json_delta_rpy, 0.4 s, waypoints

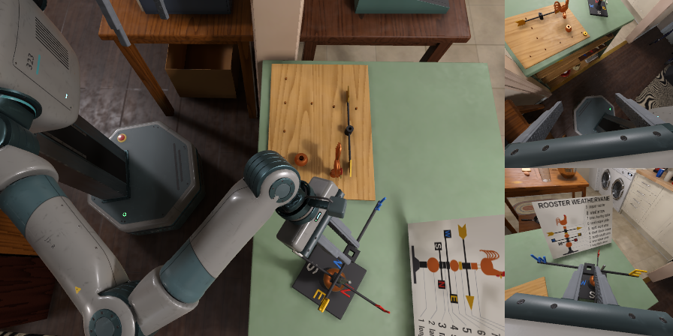R 723 -545 1111, 50 -46 -73, -67 -74 0, 25. L 358 58 1129, 7 -43 -90, -64 -71 29, 128. Base. Camera 571 -558 1780, -1 30 -95, 99 -15 -6

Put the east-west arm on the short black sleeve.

{"right": {"position": {"x": -9.2, "y": -48.6, "z": -7.6}, "rotation": {"roll": -0.1, "pitch": -0.4, "yaw": -1.8}, "grip": 0.00}, "left": {"position": {"x": 0.0, "y": 0.2, "z": 0.0}}}
